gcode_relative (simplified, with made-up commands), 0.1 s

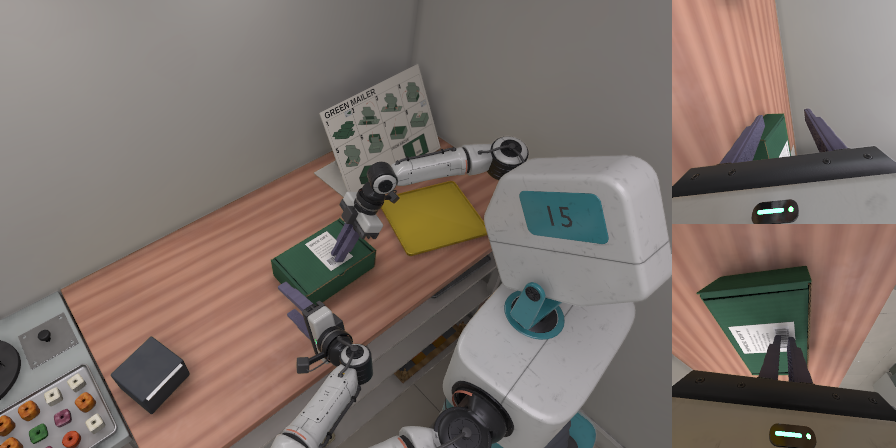R 561 -18 90, 17 41 -90, -93 37 0, 13. L 519 192 141, 94 -15 -31, 30 -5 95, 75. Base. Camera 2 571 1108, 47 -48 -74, -72 -69 0

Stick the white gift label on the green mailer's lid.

T1 G91 G1 X-0.4 Y-2.2 Z8.5 A0.0 B0.0 C0.0 S53.0
T2 G91 G1 X-0.4 Y4.5 Z0.6
